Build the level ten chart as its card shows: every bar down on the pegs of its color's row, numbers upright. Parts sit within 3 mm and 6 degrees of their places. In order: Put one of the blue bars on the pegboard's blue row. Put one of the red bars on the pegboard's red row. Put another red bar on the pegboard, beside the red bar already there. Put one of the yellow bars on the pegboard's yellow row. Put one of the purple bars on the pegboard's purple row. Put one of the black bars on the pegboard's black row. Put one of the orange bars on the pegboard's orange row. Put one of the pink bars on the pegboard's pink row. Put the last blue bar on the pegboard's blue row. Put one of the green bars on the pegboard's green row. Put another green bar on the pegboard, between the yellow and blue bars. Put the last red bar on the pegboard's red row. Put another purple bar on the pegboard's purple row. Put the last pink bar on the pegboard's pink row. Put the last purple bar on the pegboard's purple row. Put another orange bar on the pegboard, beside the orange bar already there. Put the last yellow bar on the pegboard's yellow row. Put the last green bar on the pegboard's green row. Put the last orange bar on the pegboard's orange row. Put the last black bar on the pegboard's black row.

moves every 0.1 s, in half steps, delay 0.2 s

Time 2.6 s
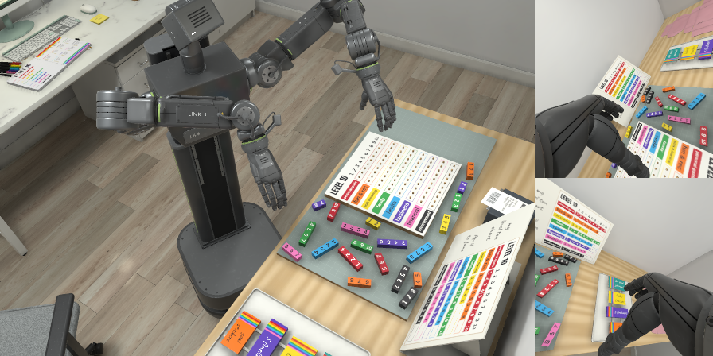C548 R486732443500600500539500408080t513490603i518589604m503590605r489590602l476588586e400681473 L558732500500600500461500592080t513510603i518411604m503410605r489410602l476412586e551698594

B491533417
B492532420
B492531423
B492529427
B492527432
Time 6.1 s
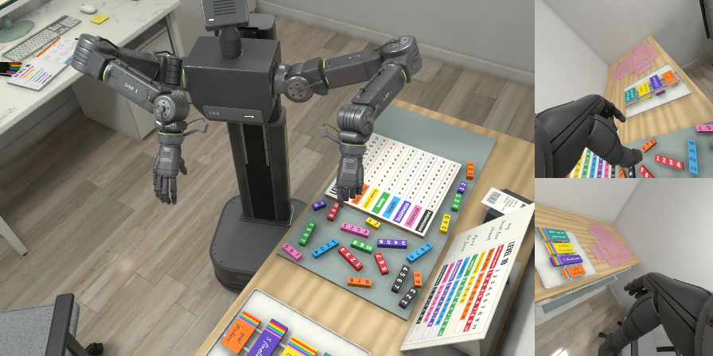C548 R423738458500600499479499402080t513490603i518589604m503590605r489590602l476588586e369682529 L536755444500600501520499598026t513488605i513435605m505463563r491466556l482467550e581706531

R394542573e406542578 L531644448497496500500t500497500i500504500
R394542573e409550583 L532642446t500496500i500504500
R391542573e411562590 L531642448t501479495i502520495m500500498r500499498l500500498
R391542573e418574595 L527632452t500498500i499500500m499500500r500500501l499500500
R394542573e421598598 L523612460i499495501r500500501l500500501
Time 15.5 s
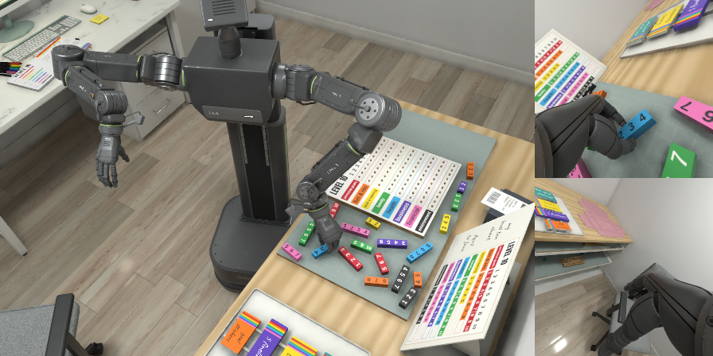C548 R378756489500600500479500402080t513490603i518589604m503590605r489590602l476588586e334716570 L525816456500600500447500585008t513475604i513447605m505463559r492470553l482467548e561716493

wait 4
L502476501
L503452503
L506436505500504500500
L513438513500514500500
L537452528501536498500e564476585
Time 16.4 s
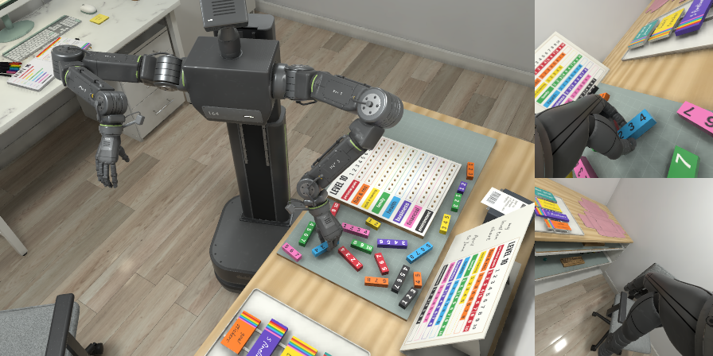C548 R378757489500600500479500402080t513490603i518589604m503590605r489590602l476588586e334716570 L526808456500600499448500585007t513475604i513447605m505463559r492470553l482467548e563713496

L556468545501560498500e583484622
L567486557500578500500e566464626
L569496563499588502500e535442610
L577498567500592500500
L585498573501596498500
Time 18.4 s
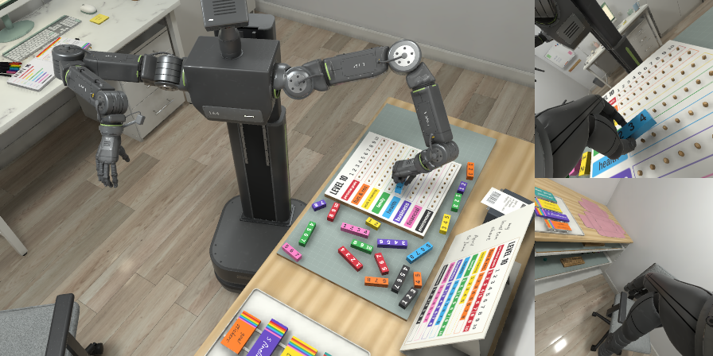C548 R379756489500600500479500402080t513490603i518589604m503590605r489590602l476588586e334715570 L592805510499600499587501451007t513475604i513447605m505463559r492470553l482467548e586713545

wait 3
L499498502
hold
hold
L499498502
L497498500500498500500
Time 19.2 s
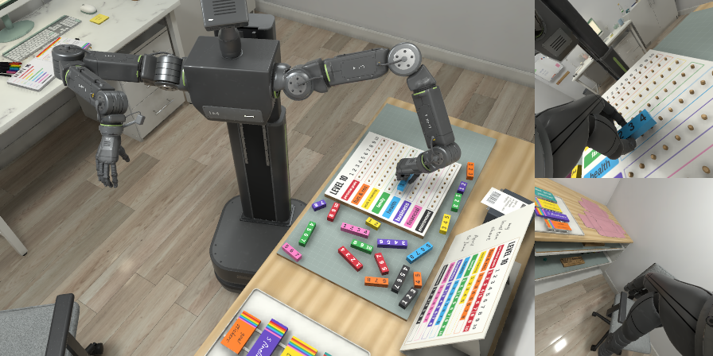C548 R379756489500600500479500402080t513490603i518589604m503590605r489590602l476588586e334715570 L593806511499600500584500445007t513475604i513447605m505463559r492470553l482467548e586713543

L496500499500496500500e496492492
L496504499e497494487
L497508500e497496485
L497512500
L499512502
L499512502
L500512503
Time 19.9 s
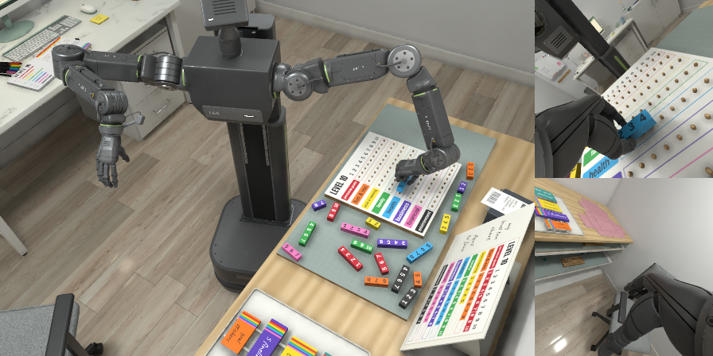C548 R379757489500600500479500402080t513490603i518589604m503590605r489590602l476588586e334715570 L593808511499600500584501446007t513475604i513447605m505463559r492470553l482467548e585713540

L499512502
L499512502
L499512502
L500510503
hold
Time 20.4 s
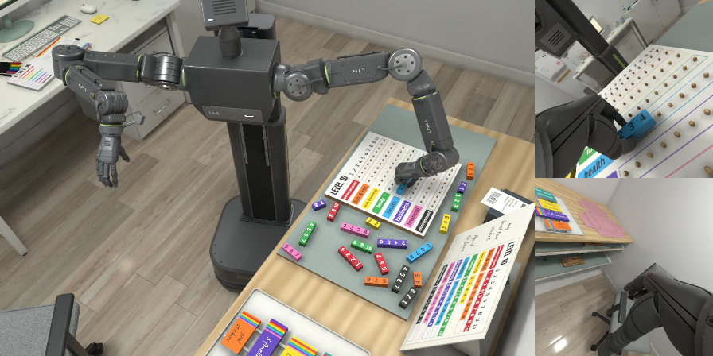C548 R379756489500600500479500402080t513490603i518589604m503590605r489590602l476588586e334715570 L593811511499600500584501446007t513475604i513447605m505463559r492470553l482467548e586715540

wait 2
Lt500497499i500503499
Lt500499500i500499500
Lt500501500
L499498502t500502500i500498500
Lt500502500i500498500
Lt500502500i500498500
Li500498500m500500501r500499501l500500501
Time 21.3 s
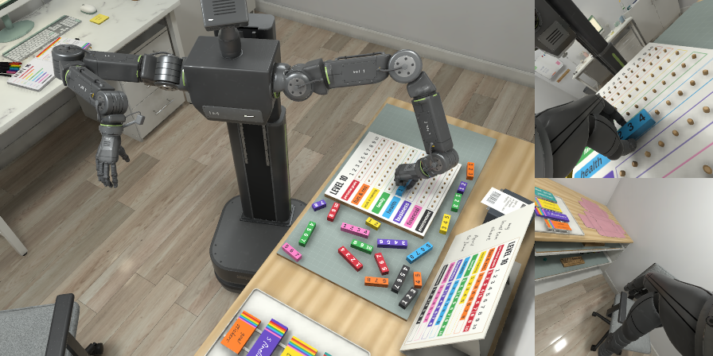C548 R379756489500600500479500402080t513490603i518589604m503590605r489590602l476588586e334715570 L593812511499600500584501446012t512478604i513444605m505463559r492470553l482467548e586715539

Lt501502500i500498500m500500502r500498502
Li500498500
L499496504m500500502r499498501l500500501
L499494504t500501501l500500501
L499490504l500500501
L499482502r500499501
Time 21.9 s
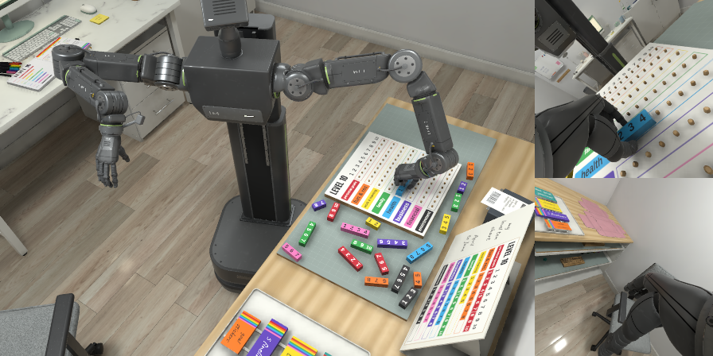C548 R379756489500600500479500402080t513490603i518589604m503590605r489590602l476588586e334715570 L593811511499600500584501446015t513480604i513441605m505464562r492467555l482467549e586715540

L499470502
L497462497500498500500
L491460492500494500500
L475466471500482500500e493478496
L448480438500466500500e496492483
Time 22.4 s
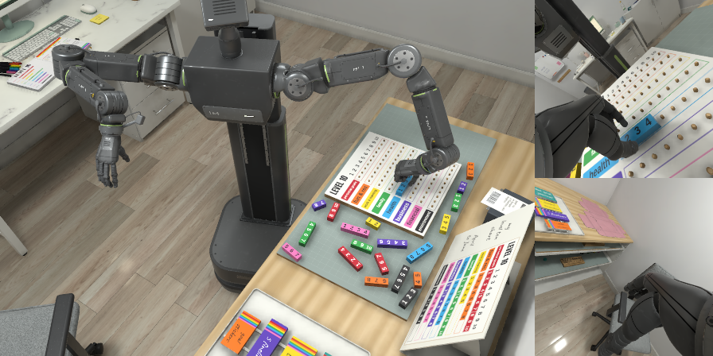C548 R379756489500600500479500402080t513490603i518589604m503590605r489590602l476588586e334715570 L592805510500600500585500447015t513480605i513441605m505464562r492466556l482467550e585711541

L425492406500450500500
L409498384500438500500
L401500375499432502500
L398498370497430500500
L396498371497430500500
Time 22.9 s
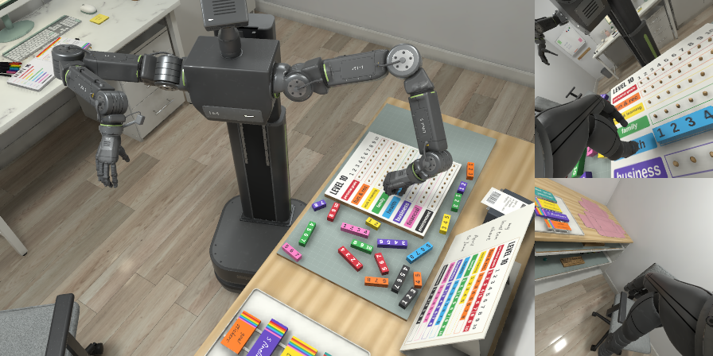C548 R379756489500600500479500402080t513490603i518589604m503590605r489590602l476588586e334715570 L577803490500600501598500481015t513480605i513441605m505464562r492466556l482467550e585712537

L398498370497430500500
L396498371496430502500
L398500370496430502500
L404502381496434502500
L419502398496442502500
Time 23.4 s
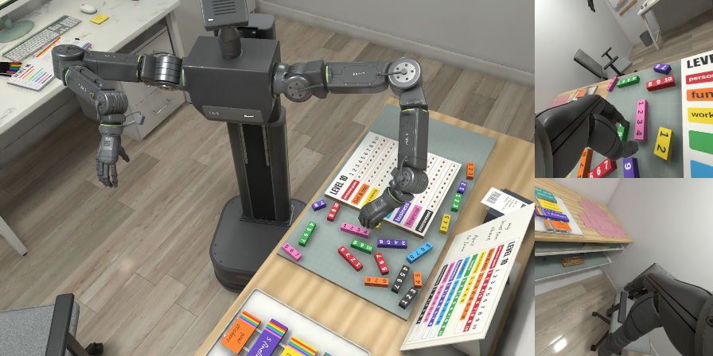C548 R379756489500600500479500402080t513490603i518589604m503590605r489590602l476588586e334715570 L553804460501600502593499536015t513480605i513441605m505464562r492466556l482467550e585723530

L441500424496456502500
L465498452496474502500
L481500476497486500500
hold
hold
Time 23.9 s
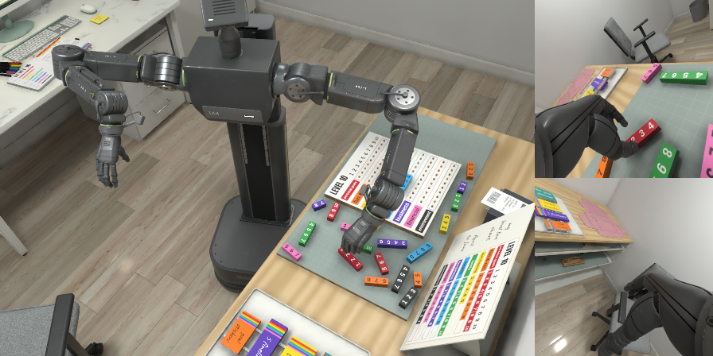C548 R379756489500600500479500402080t513490603i518589604m503590605r489590602l476588586e334716570 L543804447500600501581500558015t513480605i513441605m505464562r492466556l482467550e584741526

L499498502497500500500
hold
hold
hold
L500520500t500502500i500498501
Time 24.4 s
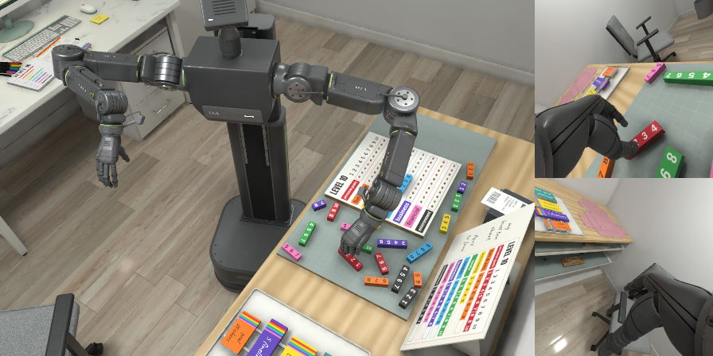C548 R379756489500600500479500402080t513490603i518589604m503590605r489590602l476588586e334716570 L542804446500600500581500559015t513480605i513441605m505464562r492466556l482467550e584742526

L500538500500502500500
L500552500i500499500
L502548501e492530494
L500538503
L500526503
L499516502
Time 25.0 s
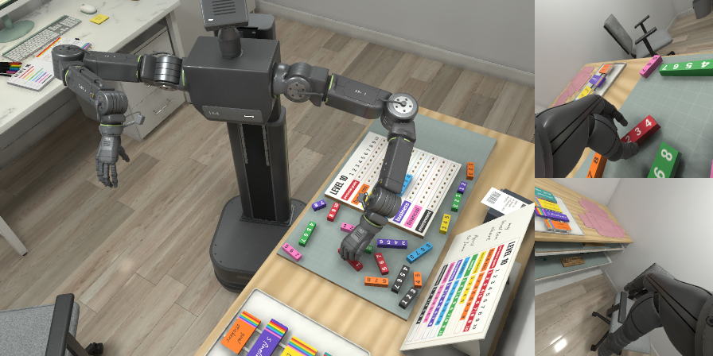C548 R379756489500600500479500402080t513490603i518589604m503590605r489590602l476588586e334716570 L543813446499600500581500558018t513482605i513440605m505463562r492466556l482467550e583748525

L499506502
hold
hold
Lt500496500i499502500
L500500503t500494500i499504500
L500502503t500494500i500504500
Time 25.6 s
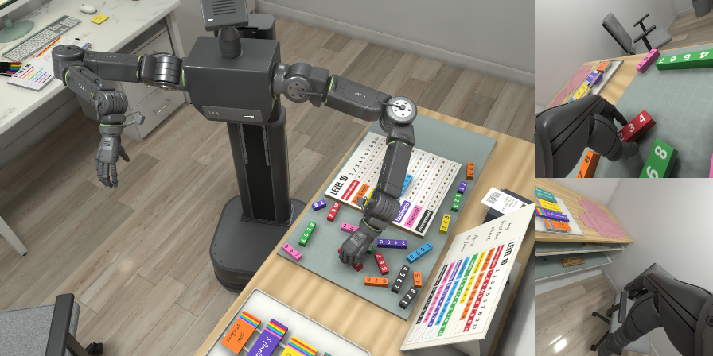C548 R379756489500600500479500402080t513490603i518589604m503590605r489590602l476588586e334716570 L542815446500600500581500558017t513482605i513440605m505464562r492466556l482467550e582749525

Lt500495500i500505500
L499502502t500496500i500505500
Lt500498499i500502499
Lt500494498i501506498m500500499r500500499l500500499
Lt500491497i501507498m500500497r500500497l501500498
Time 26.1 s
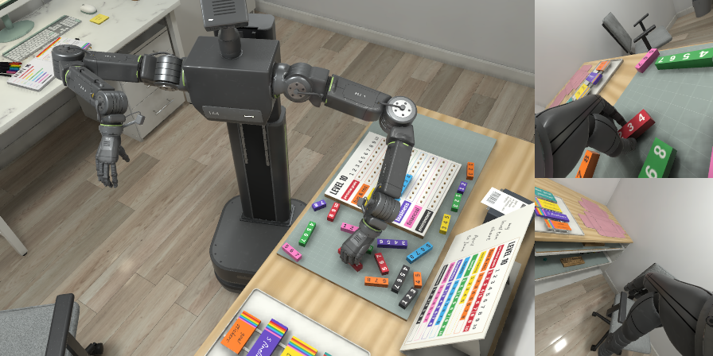C548 R379756489500600500479500402080t513490603i518589604m503590605r489590602l476588586e334716570 L542816446500600500581500558008t513476605i513445605m505464562r492466556l482467550e582750525

Lt501492498
Lr500502500
Lr500502499
hold
Lr500502499
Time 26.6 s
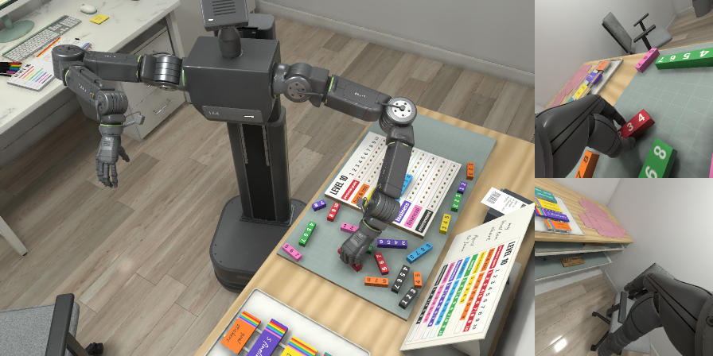C548 R379756489500600500479500402080t513490603i518589604m503590605r489590602l476588586e334716570 L542816446500600500581500558007t513474604i513446605m505463559r492467554l483467548e582750525

hold
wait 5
L500474503
L500452503
L502436510498502499500
L504438524500508500500
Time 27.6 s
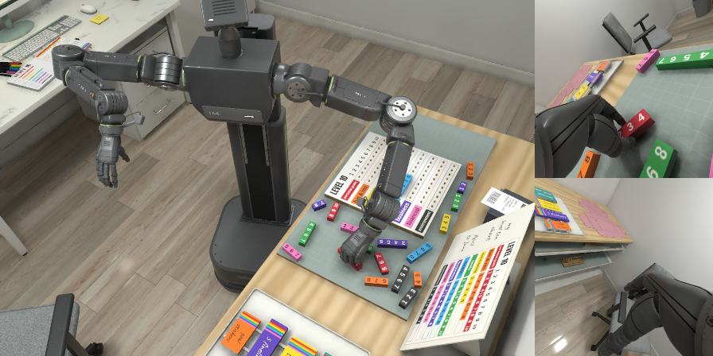C548 R379756489500600500479500402080t513490603i518589604m503590605r489590602l476588586e334716570 L543813446500600500581500558007t513474604i513446605m505463559r492470553l483467548e583747525

L512452557500522500500
L521468593500538500500
L529484624501550498500
L534492640503556500500
L536496647502558501500
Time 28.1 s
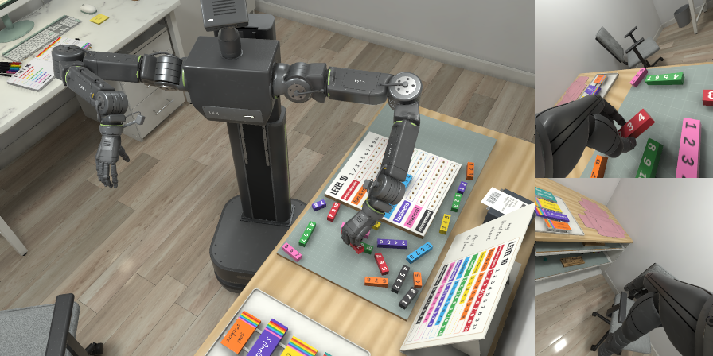C548 R379756489500600500479500402080t513490603i518589604m503590605r489590602l476588586e334716570 L546804459501600499591500542007t513474604i513446605m505463559r492470553l483467548e585723529

L536498647502560501500
L536500650502560501500e495448553
L536500650503560500500
L534500649504560501500
L534500649504562501500
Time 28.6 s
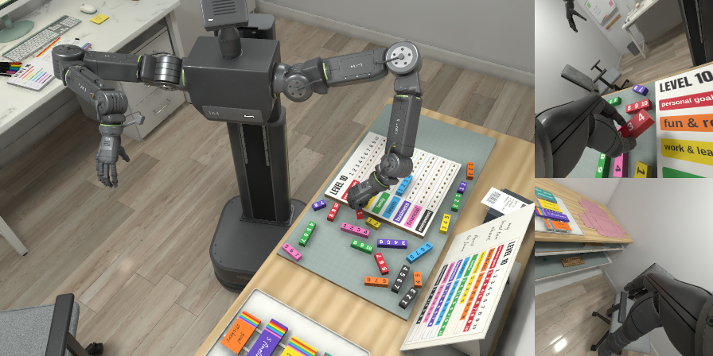C548 R379756489500600500479500402080t513490603i518589604m503590605r489590602l476588586e334716570 L553803491501600499600499499007t513474604i513446605m505463559r492470553l483467548e583707540

L534504649503562500500
L534508646503560500500
L530510629503552500500
L524510606503542500500
L516508571503528500500
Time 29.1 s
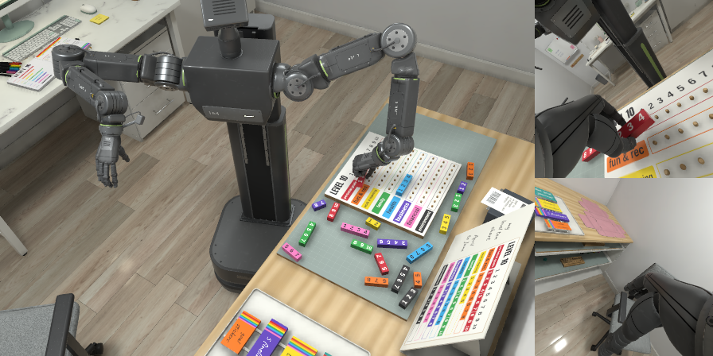C548 R378756489500600500479500402080t513490603i518589604m503590605r489590602l476588586e334715569 L561804522500600499590499457007t513474604i513446605m505463559r492470553l483467548e580698548

L508506540502516501500
L503504518502508501500
hold
L500500503501502498500
hold
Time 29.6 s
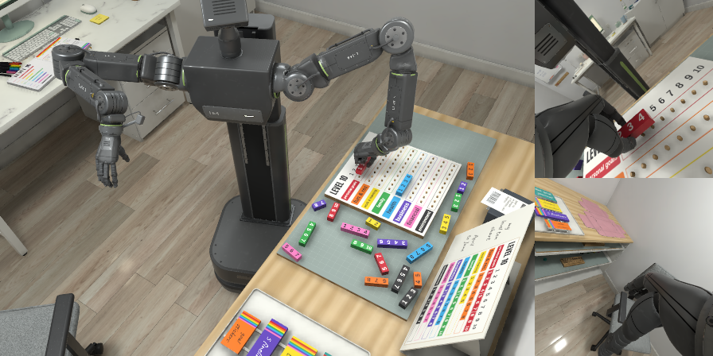C548 R379756489500600500479500402080t513490603i518589604m503590605r489590602l476588586e334716570 L563806531500600500584500445007t513474604i513446605m505463559r492470553l483467548e579696548

hold
hold
L502502501
L501504498
L501508498500502500500
L500510500
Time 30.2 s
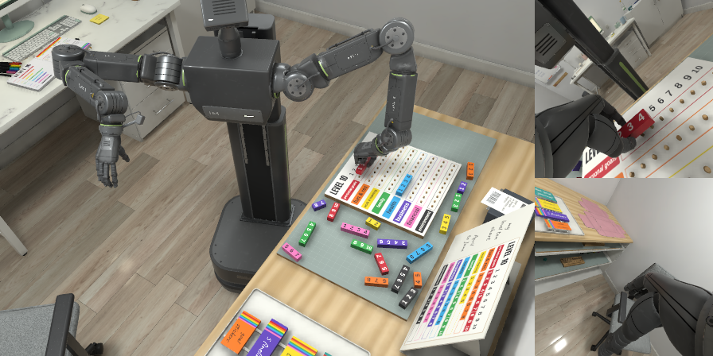C548 R378756489500600500479500402080t513490603i518589604m503590605r489590602l476588586e334716570 L563806531500600500583500445007t513474604i513446605m505463559r492470553l483467548e580697548

L499512502
L499512502
L500512503
L502514501
L500514503
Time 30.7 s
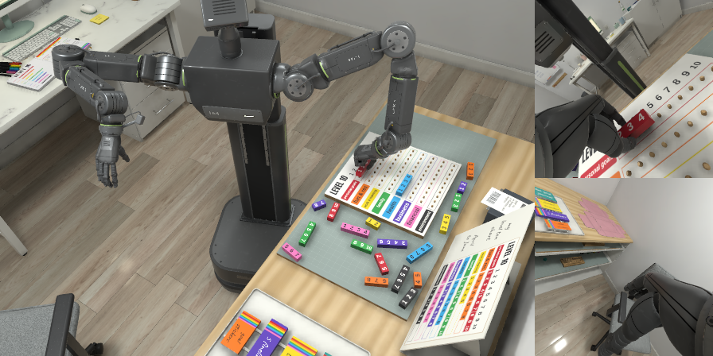C548 R379756489500600500479500402080t513490603i518589604m503590605r489590602l476588586e334716570 L563809530500600500583500444007t513474604i513446605m505463559r492470553l483467548e581699546

L499514502
L499512502
hold
hold
hold
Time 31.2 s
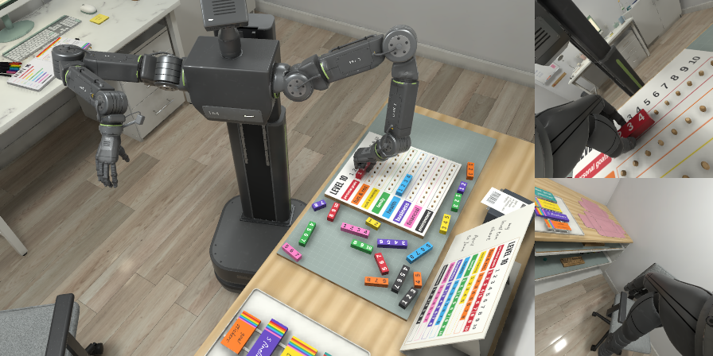C548 R379756489500600500479500402080t513490603i518589604m503590605r489590602l476588586e334716570 L563812530500600500583500444007t513474604i513446605m505463559r492470553l483467548e582701545

Lt501495499i501505499r500501500
L499498502t500499500i500501500r500501500
L499496502t500501500i500499500r500499500
L497494503t500501500i500499500r500499500
L499492504t500502500i500498500
L500488503t500502500i500497500
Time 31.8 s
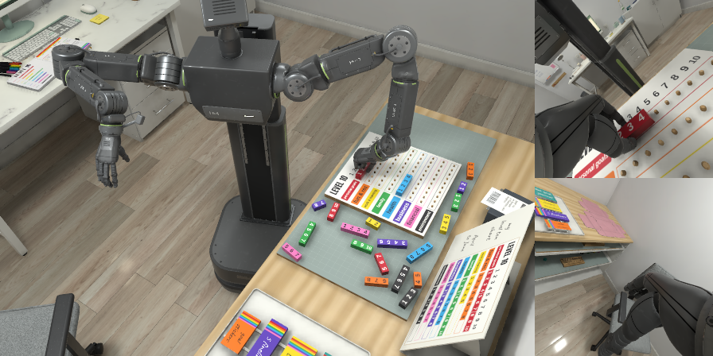C548 R379756489500600500479500402080t513490603i518589604m503590605r489590602l476588586e334716570 L563811530500600500583500444009t513476604i513444605m505463559r492470553l483467548e581701545

L500478503t500503500e494486516
L500466500t500503500m500500501
L500462494500498500500m500500502r500499500l500500501
L500464482500494500500r500498502
L499476445500484500500t500501500m500500502l500500502
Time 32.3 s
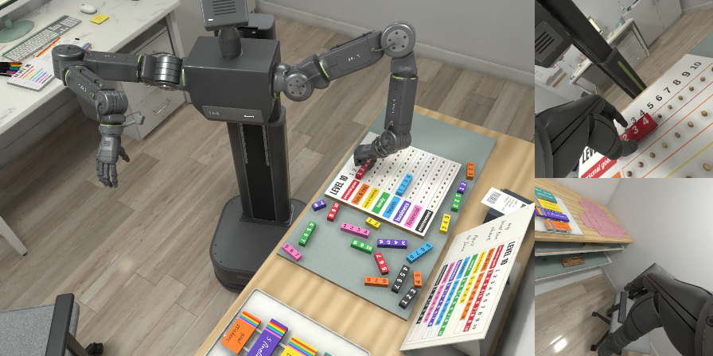C548 R379756489500600500479500402080t513490603i518589604m503590605r489590602l476588586e334715570 L563805530501600500583500445014t513479604i513441605m505464561r492469553l482467548e580697548

L502488405499476502500r500498502
L503496372499468502500r500499500
L504500355499462502500r500499500
L505500348500460500500
L504500346500460500500
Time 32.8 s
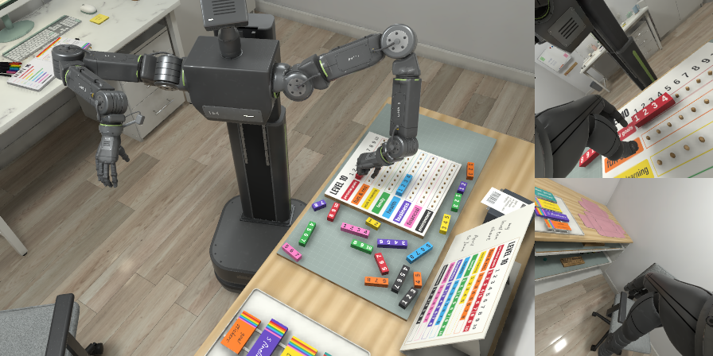C548 R379756489500600500479500402080t513490603i518589604m503590605r489590602l476588586e334716570 L563803510500600500592500460015t513480604i513441605m505464562r492467555l482467550e582702544

L504498346497460500500
L502500348497458500500
L502500348496458499500
L502500345497458500500
L504500346497460500500
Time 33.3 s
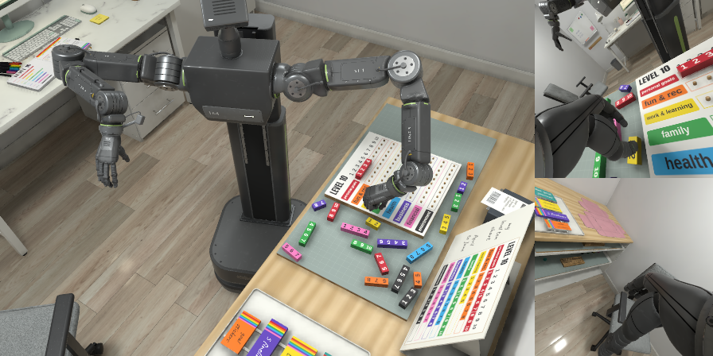C548 R379756489500600500479500402080t513490603i518589604m503590605r489590602l476588586e334716570 L564803473500600501600500492015t513480604i513441605m505464562r492467555l482467550e585720532

L505502350497460500500e473650433
L503506369498464499500
L499506392497470497500
L497504429498480496500e468536447
L498500462e482508469
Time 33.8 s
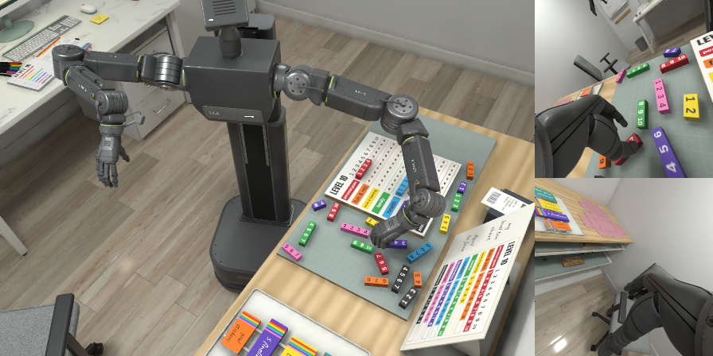C548 R379756489500600500479500402080t513490603i518589604m503590605r489590602l476588586e334716570 L565804446499600501599501516015t513480604i513441605m505464562r492467555l482467550e580749519

L499498486
L500498497498498499500
hold
hold
L499500502
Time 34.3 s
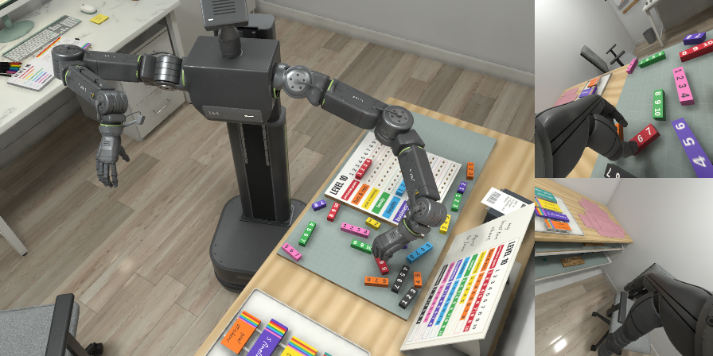C548 R379756489500600500479500402080t513490603i518589604m503590605r489590602l476588586e334715570 L565804441500600500598500521015t513480604i513441605m505464562r492467555l482467550e578750515

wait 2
L497518503t500502500i500498500
L497538503e495506491
L497552503500502500500e491514489
L499548502
L499538502
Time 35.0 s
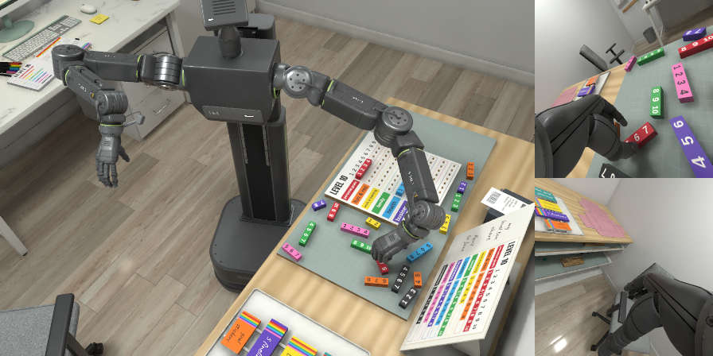C548 R379756489500600500479500402080t513490603i518589604m503590605r489590602l476588586e334716570 L565809441500600500598500521017t512482604i513439605m505464562r492467555l482467550e577751514

L499526502
L500514503
hold
L499500502
hold
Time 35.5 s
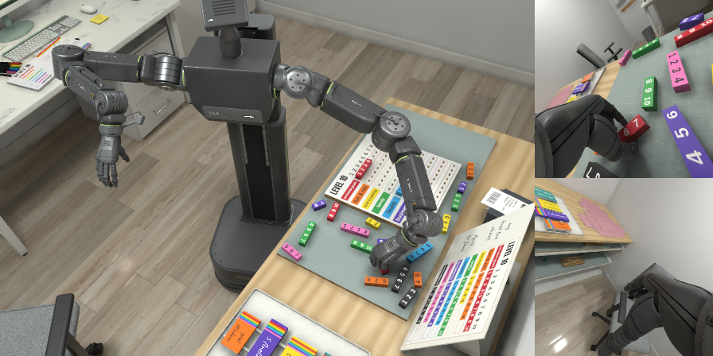C548 R379756489500600500479500402080t513490603i518589604m503590605r489590602l476588586e334716570 L565815441500600500598500521018t512482604i513439605m505464562r492467555l482467550e576753513

hold
L499500502t500497500i500503500
Lt500495500i500505500
L499502502t500495500i500505500
Lt500495500i500505500
Lt500496500i500505500
Lt500496500
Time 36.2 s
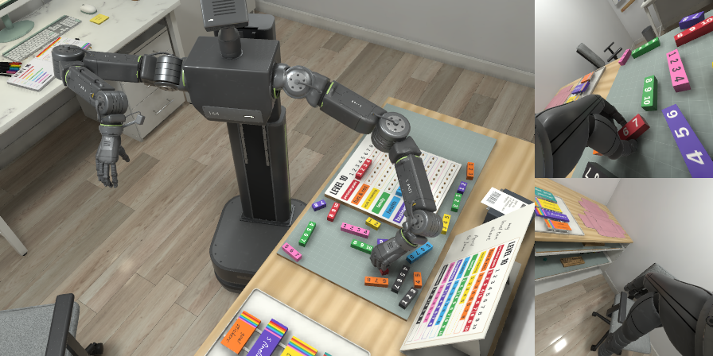C548 R379756489500600500479500402080t513490603i518589604m503590605r489590602l476588586e334716570 L565816440500600500598500521010t513477604i513444605m505464562r492467555l482467550e575754512

Lt500497499i500505499
Lt501493498i501508497m500500497r500500498l500500498
hold
Lt501490498i502509498r500502500
Li501508498r499502499
hold
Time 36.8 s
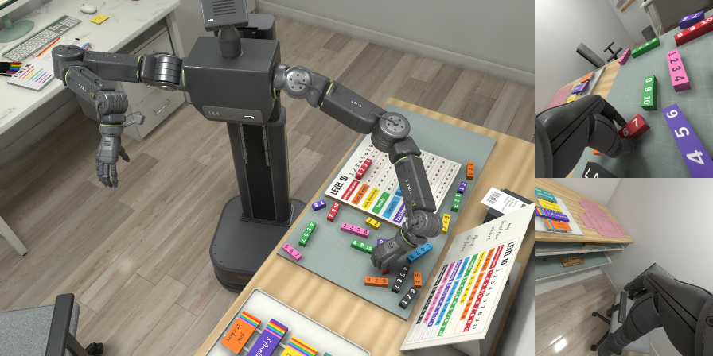C548 R379756489500600500479500402080t513490603i518589604m503590605r489590602l476588586e334716570 L565816440500600500598500521007t513476604i513447605m506463560r492467554l482467548e575754512

Lt500491498r500502499
hold
hold
hold
hold
hold
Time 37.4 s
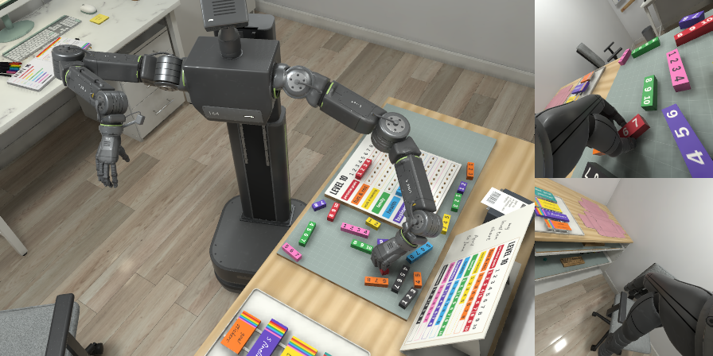C548 R379756489500600500479500402080t513490603i518589604m503590605r489590602l476588586e334716570 L565816440500600500598500521007t512475605i513447605m506464559r492470553l482467548e575754512

hold
L499476504
L499452504
L499436510498502499500
L501436524498504499500
L504452561500512500500
L508468603500520503500
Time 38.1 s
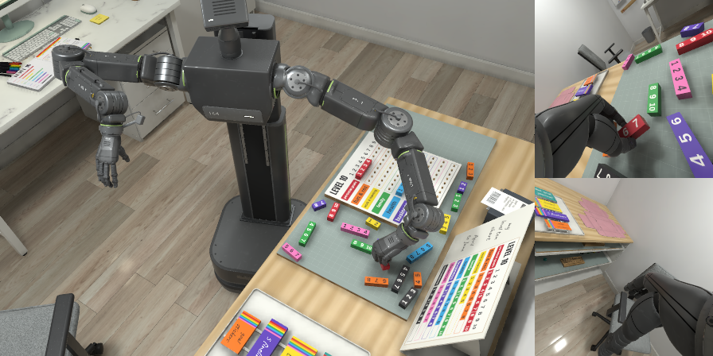C548 R379756489500600500479500402080t513490603i518589604m503590605r489590602l476588586e334716570 L565807442501600500598499520007t512475605i513447605m506464559r492470553l482467548e578749515

L511484637500528503500
L512492654502532501500
L511498661502534501500
L511500661502534501500
L513500662502534501500e495400561
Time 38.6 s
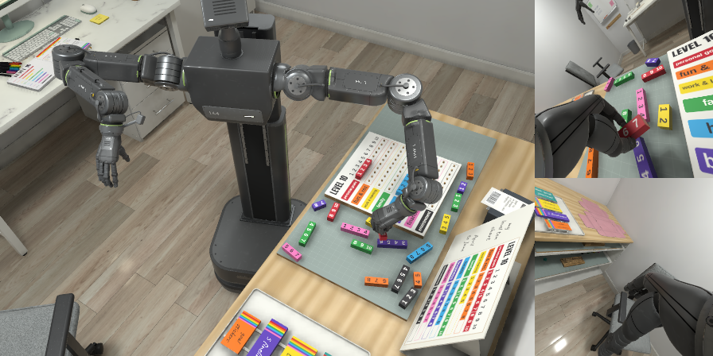C548 R379756489500600500479500402080t513490603i518589604m503590605r489590602l476588586e334716570 L567803472501600499600499498007t512475605i513447605m506464559r492470553l482467548e586727532

L513498662502534501500e490414562
L514498663502536501500e487426562
L513498662502536501500
L512500664504534501500
L512500664504534501500
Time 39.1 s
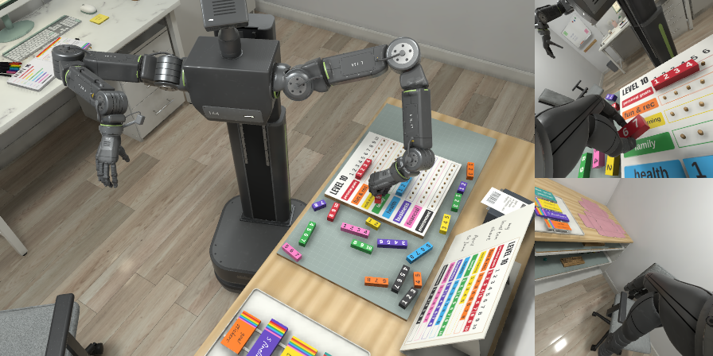C548 R379756489500600500479500402080t513490603i518589604m503590605r489590602l476588586e334715570 L570803503501600498597499474007t512475605i513447605m506464559r492470553l482467548e584707546

L513504662503534500500
L514506658502534501500
L511510640502530501500e483472536
L509512614503524500500e488484527
L505510575503516500500
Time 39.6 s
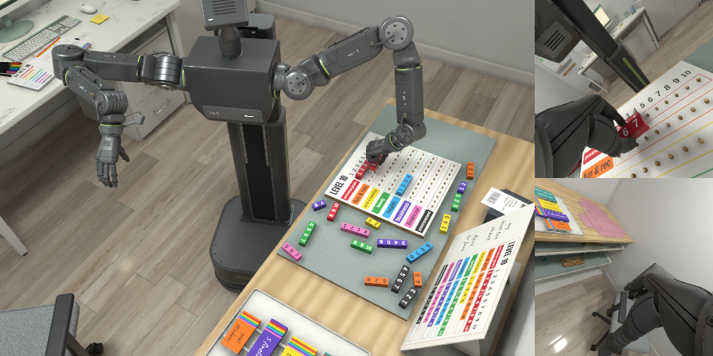C548 R378756489500600500479500402080t513490603i518589604m503590605r489590602l476588586e334715569 L573804537500600499588499452007t512475605i513447605m506464559r492470553l482467548e579696556

L504506542503510500500
hold
hold
L500500503
hold
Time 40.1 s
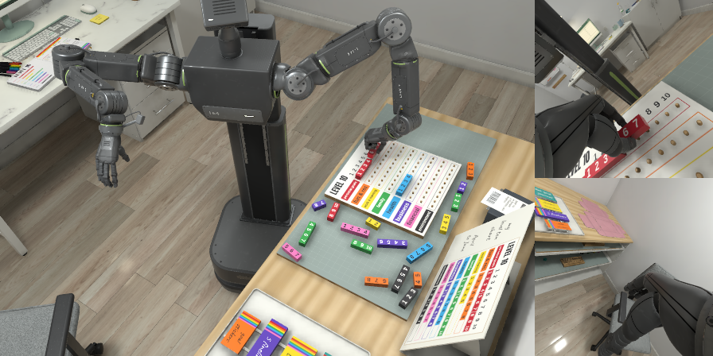C548 R379756489500600500479500402080t513490603i518589604m503590605r489590602l476588586e334716570 L573806547500600500584500445007t512475605i513447605m506464559r492470553l482467548e578695558

hold
L499502502
L499504502500498500500
L502508501500496500500
L502510501
L500512500
L497512500
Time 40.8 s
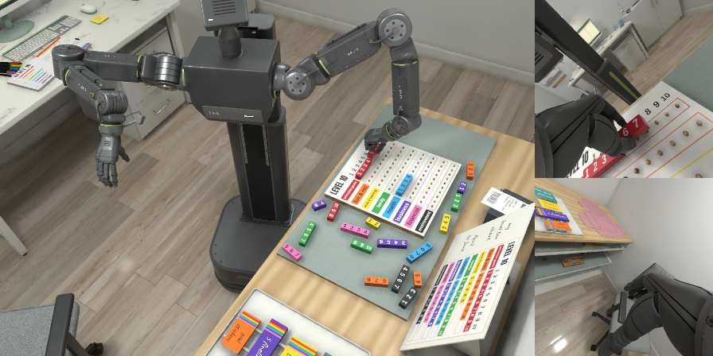C548 R379756489500600500479500402080t513490603i518589604m503590605r489590602l476588586e334716570 L573807547500600500584500446007t512475605i513447605m506464559r492470553l482467548e579696558

L497512500
L499514502
L500514500
L500514500
L499512502
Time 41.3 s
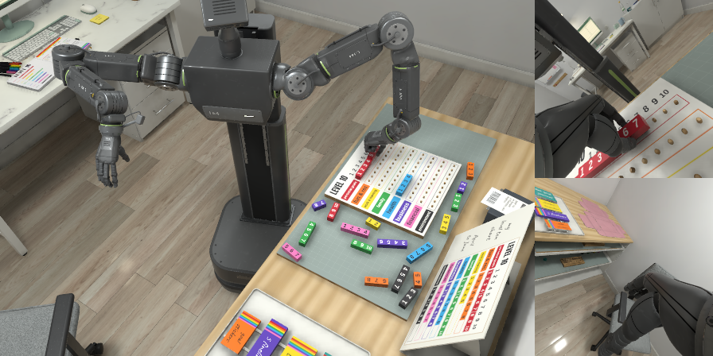C548 R379756489500600500479500402080t513490603i518589604m503590605r489590602l476588586e334716570 L573810547500600500585500447007t512475605i513447605m506464559r492470553l482467548e580698556

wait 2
Lr500501501
Lt500496499i500504499
Lt500500499i500499500r500500499
Lt500501500r500499499
Lt500501500i500498500
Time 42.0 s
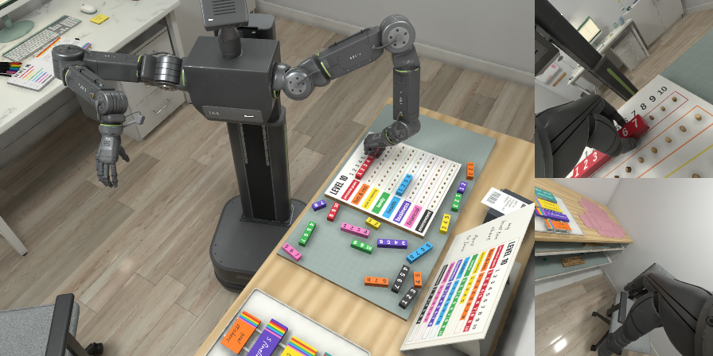C548 R379756489500600500479500402080t513490603i518589604m503590605r489590602l476588586e334716570 L573812547500600500585500447009t512476605i513446605m506464559r492471553l482467548e581700556

Lt500502500i500498500
Lt500503500i500496500
Lt501504500i500496500m500500501r500499501l500500501
Lm500500502r500499500
Lr500499500l500500502
Lm500500502r500499500
L502496501r500499500
